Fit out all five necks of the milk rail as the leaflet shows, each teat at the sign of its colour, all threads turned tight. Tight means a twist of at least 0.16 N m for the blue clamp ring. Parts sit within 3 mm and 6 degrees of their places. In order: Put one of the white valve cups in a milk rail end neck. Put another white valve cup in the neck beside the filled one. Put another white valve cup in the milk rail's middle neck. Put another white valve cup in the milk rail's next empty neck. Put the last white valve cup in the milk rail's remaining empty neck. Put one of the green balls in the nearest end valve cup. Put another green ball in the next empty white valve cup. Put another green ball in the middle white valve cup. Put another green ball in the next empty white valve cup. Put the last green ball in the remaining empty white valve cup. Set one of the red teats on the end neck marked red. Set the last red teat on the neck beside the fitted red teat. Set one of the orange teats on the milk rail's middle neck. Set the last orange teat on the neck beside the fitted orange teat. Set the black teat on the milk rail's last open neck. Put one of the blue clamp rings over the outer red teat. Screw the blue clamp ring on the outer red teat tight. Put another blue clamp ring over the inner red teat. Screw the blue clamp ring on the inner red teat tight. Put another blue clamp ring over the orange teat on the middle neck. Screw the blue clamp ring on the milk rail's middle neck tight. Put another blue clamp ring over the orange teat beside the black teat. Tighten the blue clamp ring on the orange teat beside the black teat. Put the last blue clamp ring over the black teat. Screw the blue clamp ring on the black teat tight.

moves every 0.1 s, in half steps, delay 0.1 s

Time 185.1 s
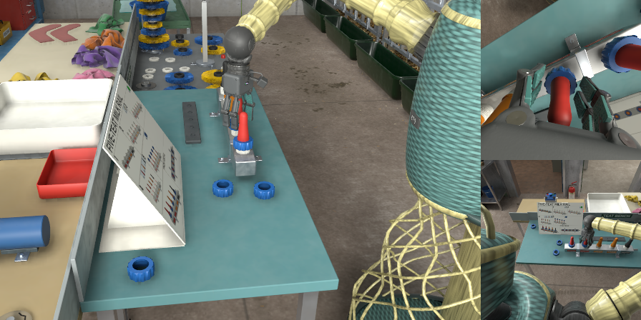C530 R502650577500600500460500409064e566559672

R500500500500410500485e500512504
R500498498500444500500
R500500498500488500500
R500500500500538500500
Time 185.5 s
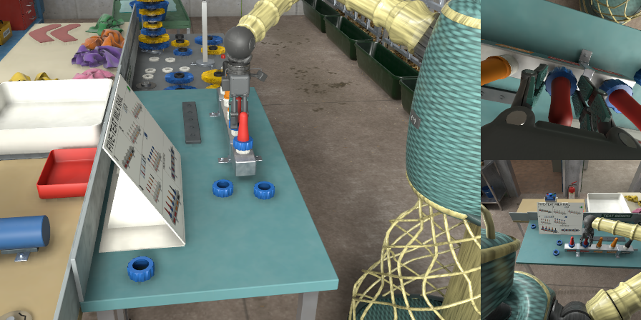C530 R502650577500600500511500401054e566560673

R500500500500578500500
R500500500500596500494e502494500
R500500500500600500500
R500500500500600500500e500494498
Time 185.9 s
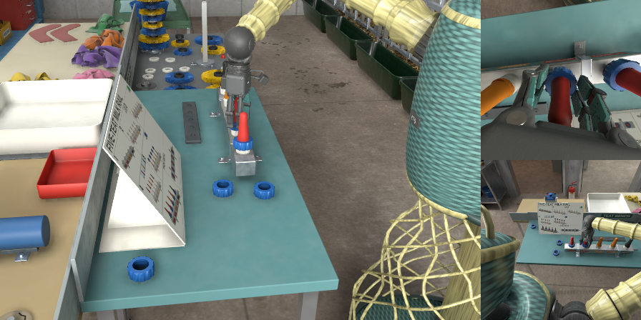C530 R502650577500600500454500411054e566558672

R500500500500598500500
R500500500500598500500e500492496
R500500500500600500500
R500500500500600500500e500492496
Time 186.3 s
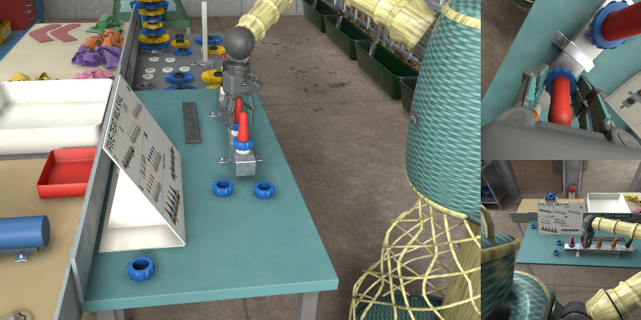C530 R502650577500600500406500467054e567556672

R500500500500598500500
R500500500502598500500e500492498
R502500500502598500500
R502500500500598500500e500490496
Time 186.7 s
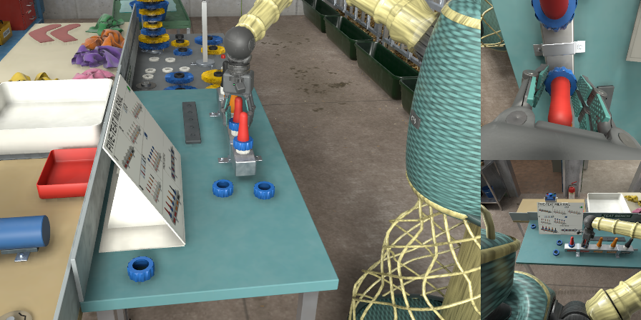C530 R502650577500600500409500541054e567554671

R502500500500600500500
R502500500502600500500e497490494
R502500500502598500500
R502500500500598500500e499488494
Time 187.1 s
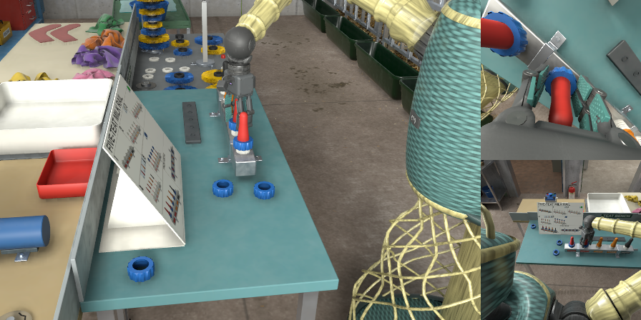C530 R502650577500600500462500593054e566552670

R502500500500598500500
R502500500500600500500e499490494
R502500500500600498500
R502500498500598498500e497486492
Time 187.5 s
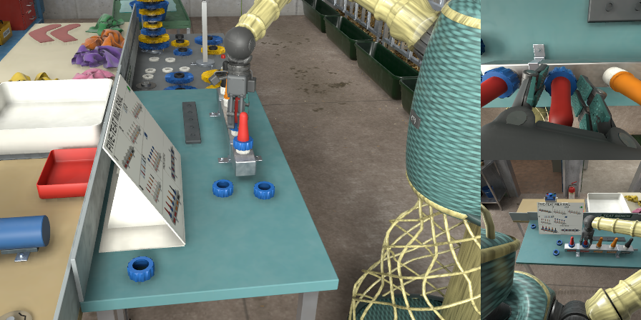C530 R502650577500600500537500593054e566549669

R502500498502598500500e497486492
R502500498500598500500
R502500498500598500500e499484492
R502500498502598498500
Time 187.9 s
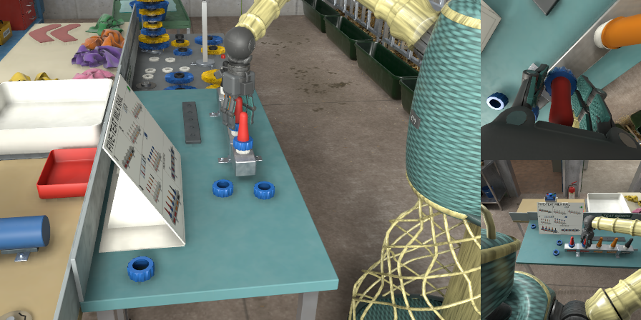C530 R502650577500600500590500543054e566545667

R502500498500590498500e499486492
R502500498500556500500
hold
hold
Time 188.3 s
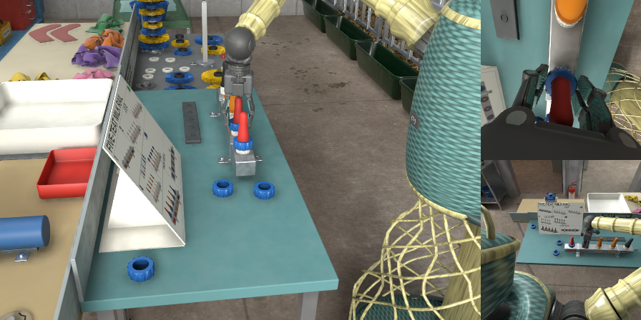C530 R502650577500600500600500491054e566543666

hold
R500500498500500498510
R500500498500494498500
R500500498500458500500e498510504
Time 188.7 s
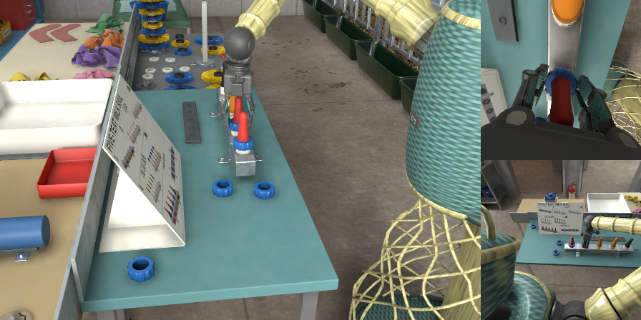C530 R502650577500600500600500493064e566543666

R500498500500422500500
R502498500500406500500e501516510
R500500498500402500500
R500502500500402500500e501518508
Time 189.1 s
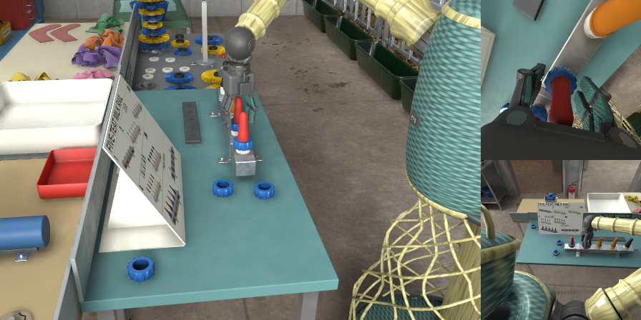C530 R502650577500600500577500564064e566546667

R500498500500400500500
R502498500500402500500e501518508
R500500498500402500500
R500502498500402500500e499518506
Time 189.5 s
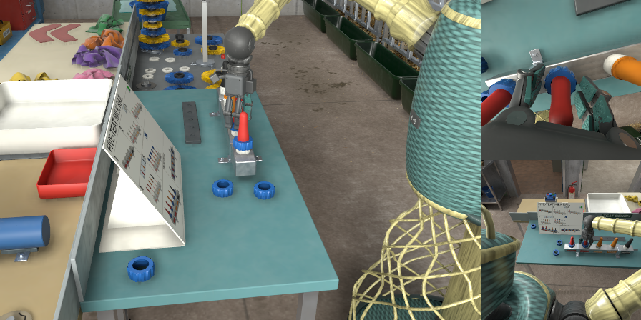C530 R502650577500600500521500598064e566550669

R500500498500402500500
R502498500500400500500e500512504
R500498500500402500500
R500500500500402500500e501514506
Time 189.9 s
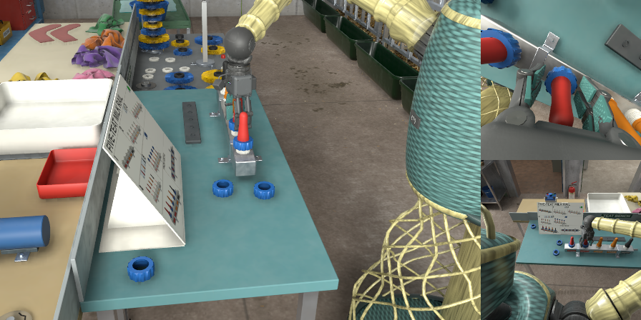C530 R502650577500600500448500586064e566552670

R500500498500402500500
R500500498500402500500e501512506
R500500498500402500500
R502500500500402500500e503512506
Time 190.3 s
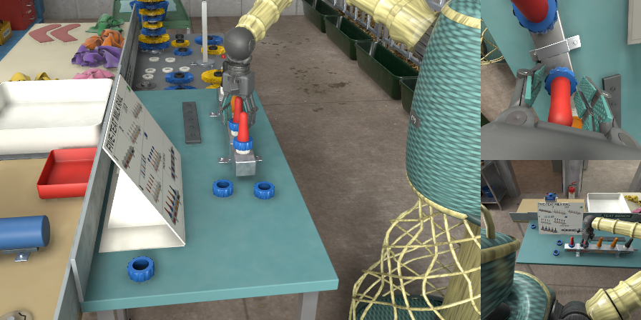C530 R502651577500600500404500527064e566555671

R500498500500400500500
R500498500500400500500e500512504
R500500498500402500500
R502502498500402500500e500512504
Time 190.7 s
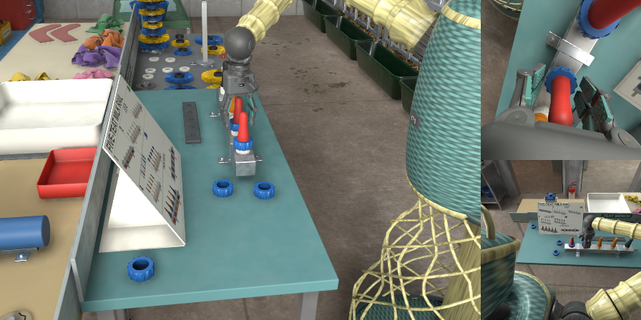C530 R502650577500600500412500453064e566557672

R500498498500402500500
R500498500500402500500e500510504
R500500500500402500500
R502500500500402500500e500510502
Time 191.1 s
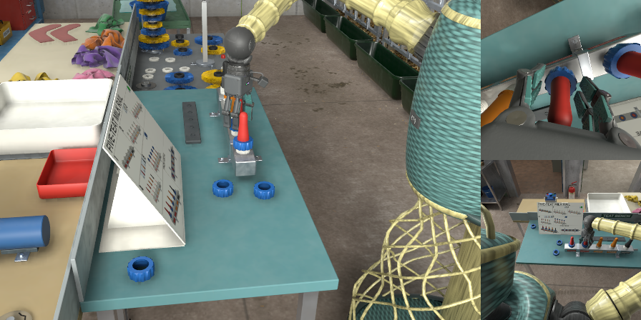C530 R502650577500600500469500405064e566559672

R500500498500410500485
R500500498500444500500
R500498500500488500500
R500498500500538500500e502504504
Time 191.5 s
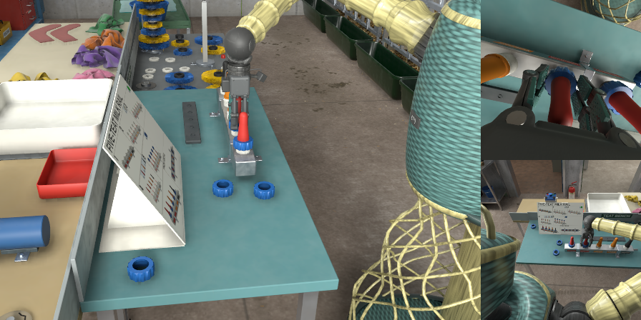C530 R502650577500600500510500400054e566560673

R502498500500578500500
R500500500500596500494
R500500500500600500500e500492498
R500500500500598500500
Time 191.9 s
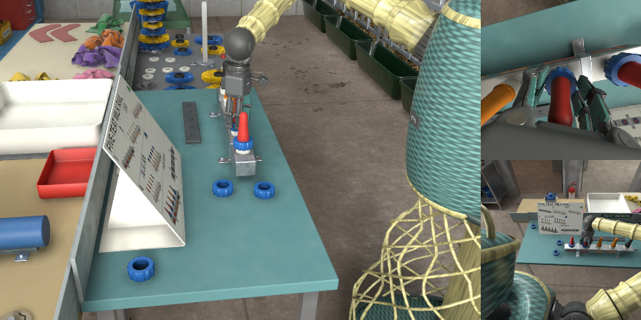C530 R502651577500600500446500416053e566559672

R502500500500598500500e500492496
R502500500500598500500
R500500500500598500500e500494498
R500500498500598500500
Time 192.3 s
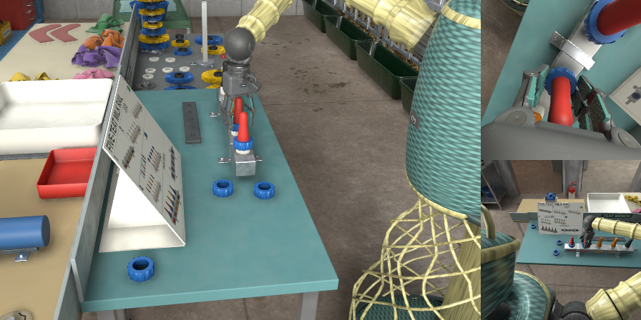C530 R502651577500600500403500476053e566557672

R500500500500598500500e500492496
R500500500500600500500
R502500500500598500500e500492496
R500500500500598500500
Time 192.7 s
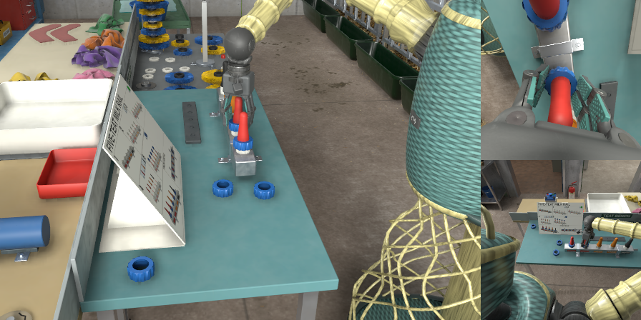C530 R502651577500600500413500549053e566555671

R500500500500600500500e500490496
R500500498502600500500
R500500498500598500500e500490496
R500500500500598500500
